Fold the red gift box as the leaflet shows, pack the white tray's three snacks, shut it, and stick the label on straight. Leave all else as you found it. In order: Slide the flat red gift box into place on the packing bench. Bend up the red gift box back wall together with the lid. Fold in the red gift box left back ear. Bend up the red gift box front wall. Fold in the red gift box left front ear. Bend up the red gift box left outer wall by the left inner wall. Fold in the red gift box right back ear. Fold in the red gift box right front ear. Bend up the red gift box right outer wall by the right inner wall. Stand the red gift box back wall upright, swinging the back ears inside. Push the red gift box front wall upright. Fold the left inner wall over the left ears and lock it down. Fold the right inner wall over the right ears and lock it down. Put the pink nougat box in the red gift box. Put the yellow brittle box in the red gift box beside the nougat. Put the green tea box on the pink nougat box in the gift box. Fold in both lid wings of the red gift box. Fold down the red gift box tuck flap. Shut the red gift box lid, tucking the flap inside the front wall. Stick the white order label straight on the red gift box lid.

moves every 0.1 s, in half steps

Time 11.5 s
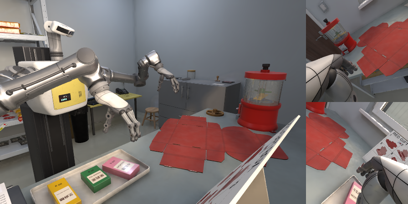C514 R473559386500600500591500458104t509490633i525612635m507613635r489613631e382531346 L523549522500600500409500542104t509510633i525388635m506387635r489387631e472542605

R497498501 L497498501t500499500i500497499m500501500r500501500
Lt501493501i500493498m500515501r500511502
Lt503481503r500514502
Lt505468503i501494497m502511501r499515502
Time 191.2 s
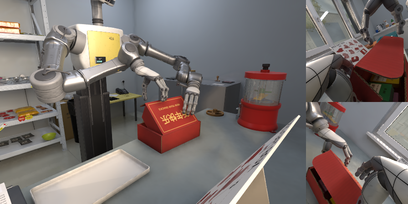C514 R502541437508600496588491453076t511505634i525597635m507597635r489598632e406522408 L539561445475589463510540591069t512491635i525404635m506406635r488406631e552509572

R518512513 Lt500495499
Lt500495500i499507501m500503500r500504500
Lt499496500i500506500
Lt499497500
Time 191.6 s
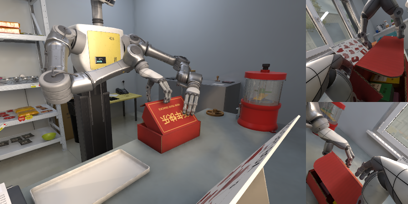C514 R506543440507600496586492449076t511505634i525597635m507597635r489598632e409523410 L539561445475589463510541591064t512487634i524405635m506410635r488412631e552510572

Lt499499500
Rt500502500i500498500m500498500r500499500 Lt499501500i500504501m500499500
R500508500t501505500i500494500m500495500r500496500 L498506503t499502500i500503501
R500518500498502499500t501505500 L500508504t499502500
R500524500494502491500t501505500i500494500m500495500r500496500e486514503 L500510504t498503500i500503500
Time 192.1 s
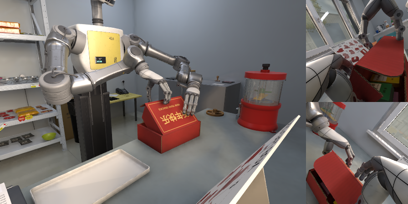C514 R507545440507600496586492449067t512509634i525592635m507593635r489595632e409524411 L539562445475589462510541591063t513486634i525404636m506409635r488412631e552510572

R501528498490500482500t500502500i500499500m500500501r500495500 Lt498504500
R501530494489500479500t500507500i500496500m500499500r500494500 Lt498505500
R504532490488500481500t500507500i500497500 L497506501t498506500
R504532490491500485500t500508500i500495500m500497499r500495500 Lt498506500
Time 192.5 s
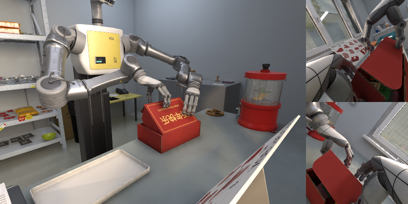C514 R508551438520597488583476450062t512512634i525590635m507591635r489588632e403530412 L539562445475589463510540591061t513485634i525405635m506409635r488412631e552510572

R505532491495500490500t500507500i500495500m500497500
R503532495t500507500i500495500r500497500
R500534500500500500500t500507499i500495500m500498500r500498500 Lt499506500i500502500m500499500r500496500
R493532507501500503500t500507499 Lt499509500i500499500m500497500r500494500
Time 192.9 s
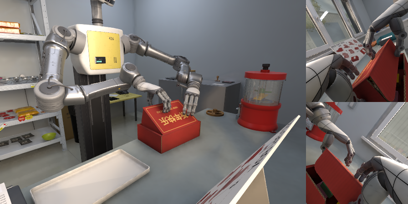C514 R509556437525596485582471451058t512513634i525588635m507588635r489585632e400534414 L539562445475590463511540591060t513485634i525407636m506409635r488412631e552510572

R492526509502500504500t500506499 Lt498510500i500499500
Rt499504500i500497500 Lt498512500r500497500
Rt499501500i500497500 Lt498513499
R500500500500500500500t499501500m500500501 L499498502t498514499
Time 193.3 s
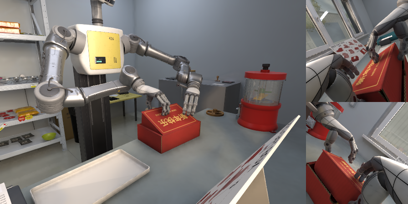C514 R508559439524596486582472450057t513515634i525588635m507588635r489584632e399535415 L539562445475590463511540591063t513486634i525407636m506406635r488406631e552510572

Rt499501500i500498500 L499500502t498515499
Rt499502500 L499500502t498515499
R497500501t499502500m500500499 Lt498514499
Rt499502500 Lt498514499
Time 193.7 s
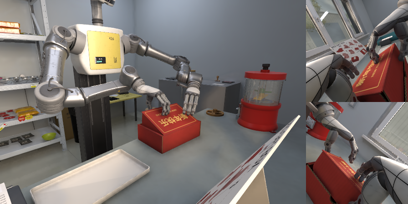C514 R508559439524596486582472450058t513514634i525588635m507589636r489584632e399535416 L539561445475589463510541591067t512490634i525407636m506406635r488406631e553510572

Rt499502500
Rt499501500 Lt498513499
Rt499500500i500498500 Lt498512499
Rt499500500i500499500m500501501 L498506503
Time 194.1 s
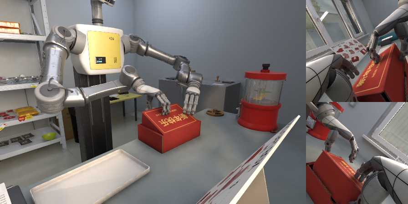C514 R508559439524596486582472450058t513514634i525589635m507588635r489584632e399535416 L539561445475589463511541591069t512492634i525407636m506406635r488406631e553509572

R497506501501500503500t499500500 L499512506
R497512501500498504500t499500500 L502516508t498511499
Rt499500500 L502518508t498510499
hold
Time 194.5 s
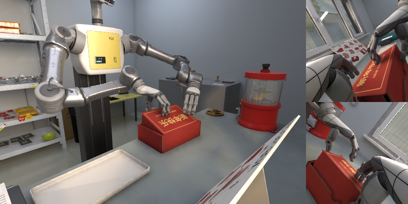C514 R507560439523596486583473451061t512513634i525590635m507590635r489584632e399535416 L540561446475590463511540591067t512489634i525407636m506406635r488406631e553509572

R500506500t500501500 Lt498511498
Rt500503500i499497500m500499500
Rt500504500
Lt498511499
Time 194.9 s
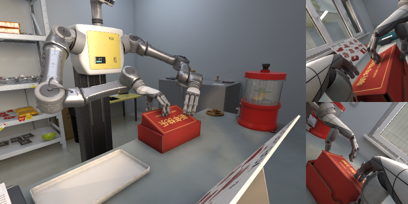C514 R507560439523596486583473451060t512513634i525589635m507590635r489584632e399535416 L540562446475590464510540591066t512489632i525407636m506406635r488406631e553509572

Rt500503500 Lt498510499
R500500500500500500500t500502500
hold
hold
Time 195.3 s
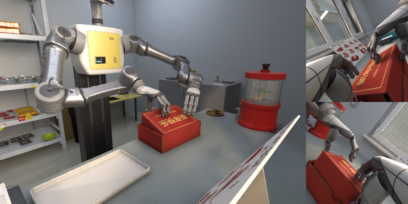C514 R507560439523596486583473451060t512513634i525589635m507589635r489584632e399535416 L540562446475590464510540591067t512489631i525407636m506406635r488406631e553509572

Lt498511500
R500500500500500500500
hold
Lt498511500
Lt498512500
Rt500502500i500499500 L500506504t498515499i500497500m500497500r500496500
Rt500501500 L504486509t497516499i500496500m500496500
R499500502501500503500t500499500i500501500m500501500 L507464516501500498500
R495498504509506512500r500501500 L512450522504506493500t499506500
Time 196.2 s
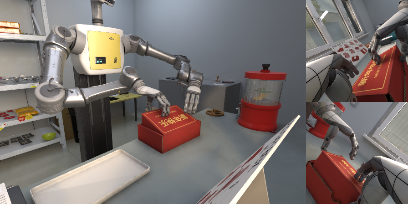C514 R508560439523596486583473451061t512512634i525589635m507589635r489584632e399535416 L541559447475590464510539591084t510503630i525403636m506403635r488402631e553507574

R491496506515510521500t500499500i500502500m500502500r500502500 L515450528512514488500t501494503
R490498508516510527500i500501500 L521458531517518484500t501491503
R489502510517506529500t500498500i500501500m500499500r500502500 L522462533519520481500t501492502
R489508510518504528500m500499500 L521464534519522481500t500497501
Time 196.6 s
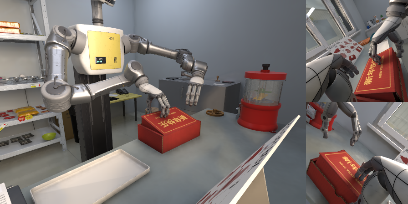C514 R506560441505600496582494443066t512511634i525592635m507593635r489586632e406533416 L546551454482595476525528593077t511496633i525403636m506402635r488402631e557495575

R492514509518502525500 L521464534520522482500
R495520509515500521500m500498500 L521464534522522480500
R494516501509500515500 L522466533522522480500
R487484494497506498500m500497500e496492491 L521468531520520482500
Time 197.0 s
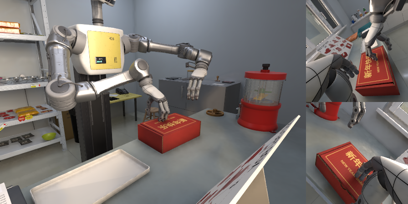C514 R504564443491599506582511443066t512510634i525592635m507593635r489587632e410532417 L551545461492599490540513591077t511496634i525403636m506402635r488402631e559485574

R477448484484512481500 L518472528517518484500
R455438463478512470500m500499500r500503500 L508480517511510490500
R432450442478510470500i500499500m500501500r500506500
R413470423480506476500m500501500e380490466
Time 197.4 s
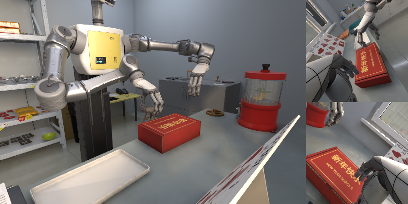C514 R496554435507600494577491437065t512510634i525592635m507591635r489590632e398532412 L555540466500600500550500587077t511496634i525403636m506402635r488402631e560481573

R407486414484502481500e362480469
R405496411484502483500e349474478
R400498410484502483500e344468491
R400496410483502482500e343460499
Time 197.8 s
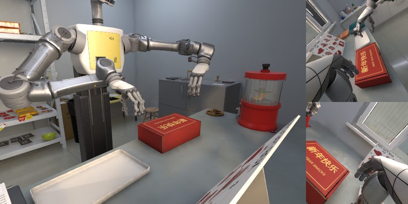C514 R477552416520596482573473438065t512510634i525591635m507592635r489592632e368526408 L554540466500600500550500587077t511496634i525403636m506402635r488402631e560481573

R401498413484500481500e347452511
R404498412485500482500 L499498502
R404498412484502483500
R402498411483502482500e380448541
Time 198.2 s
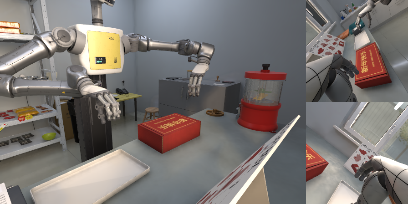C514 R460551399531591473569459441065t512510634i525591635m507592635r489592632e336515412 L554540466500600500550500587077t511496634i525403636m506402635r488402631e560481573

R404498412483502482500e393454547
R405498411484502481500e406472557
R406500412484502481500e419504570
R405500411483500482500e433540586
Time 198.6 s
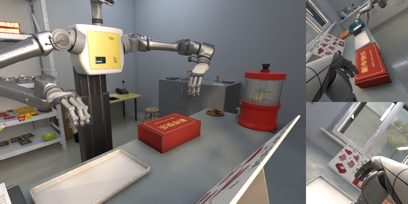C514 R438550377543581461561442447065t512510634i525591635m507592635r489592632e315509424 L554540466500600500550500587077t511496634i525403636m506402635r488402631e560481573

R405500411484502483500
R401500409485502482500
R400500410484504481500
R398504411483504482500
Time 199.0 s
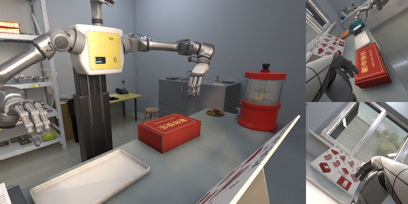C514 R419549358553571453553429454065t512510634i525591635m507592635r489592632e311531446 L554540466500600500550500587077t511496634i525403636m506402635r488402631e560481573

R402506411484504483500
R408514413484504481500
R417526421481502477500
R450550448482502480500
